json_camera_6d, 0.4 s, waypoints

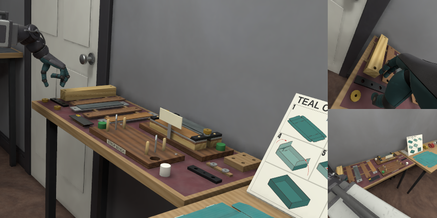R -449 -105 1798, -11 95 30, 88 -5 48, 48, tips 15 16 122, 24 79 123, 6 79 123, -9 31 79, -18 32 70. Base. Camera 527, 9 -96 -28
{"arm": {"position": [-0.449, -0.105, 1.798], "rotation": [-0.471, -0.314, 0.824, 0.876, -0.054, 0.480], "gripper": 0.048, "thumb": [0.015, 0.016, 0.122], "index": [0.024, 0.079, 0.123], "middle": [0.006, 0.079, 0.123], "ring": [-0.009, 0.031, 0.079], "little": [-0.018, 0.032, 0.070]}, "base": [0.000, 0.000, 0.000]}

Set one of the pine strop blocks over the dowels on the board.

{"arm": {"position": [-0.413, -0.114, 1.830], "rotation": [-0.823, -0.247, 0.512, 0.560, -0.195, 0.805], "gripper": 0.060, "thumb": [0.015, 0.010, 0.122], "index": [0.024, 0.085, 0.123], "middle": [0.006, 0.085, 0.123], "ring": [-0.009, 0.031, 0.078], "little": [-0.018, 0.032, 0.070]}, "base": [0.000, 0.000, 0.000]}
